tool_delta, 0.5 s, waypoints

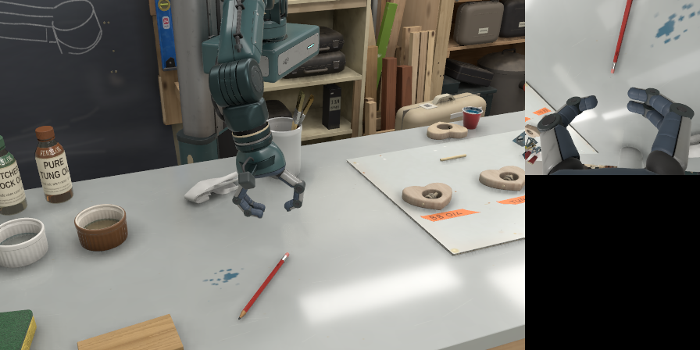R 11 464 745, 24 97 -6, -95 25 18, 35, tips 0 -25 108, 10 24 109, -10 24 109. Camera 548, -1 47 88, 100 2 0

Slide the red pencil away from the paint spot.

R530491525468522529501t500500500i500500500m500500500
